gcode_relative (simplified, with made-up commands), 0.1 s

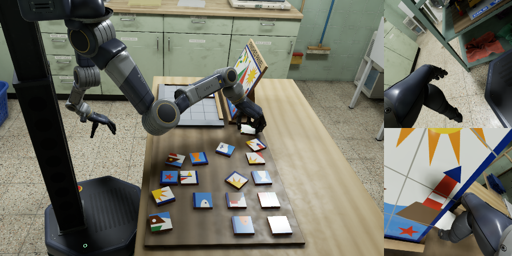R 603 -300 848, 0 0 -100, 86 -51 0, 50, tips 15 13 125, 24 78 125, 7 79 126, -9 40 59, -21 40 53. L 104 289 506, 0 0 -100, -100 0 0, 96, tips 15 12 123, 21 -106 124, 4 -106 125, -13 -107 122, -28 -104 102. Base. Camera 14 -1111 1541, 32 74 -59, 93 -36 5

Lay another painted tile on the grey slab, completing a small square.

T1 G91 G1 X-1.9 Y0.1 Z11.0 A0.0 B0.0 C1.0 S35.5
T1 M100 (ring) 0.1 1.0 -1.2
T1 M100 (little) -0.3 0.8 -1.8
